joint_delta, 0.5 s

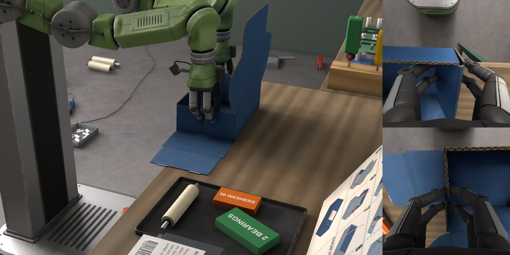R joints -13 -13 71 44 40 -120 -36, 522 -97 809, 9 1 -100, 0 100 0, 0, tips 18 -2 142, 18 11 143, -18 6 143, -18 -8 143. L joints -11 -20 72 49 45 -126 -34, 476 118 795, 0 -1 -100, 0 100 -1, 46, tips 19 40 146, 18 -22 145, -18 -22 145, -18 35 146. Torso joints 668. Base. Camera 933 -1233 1409, -33 82 -46, 93 38 1

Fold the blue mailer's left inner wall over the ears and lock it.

R499499493502493509497500t500510495i500486494m500488494r500512494 L510497499504499500490479t500490499i500512499m500511499r500490499
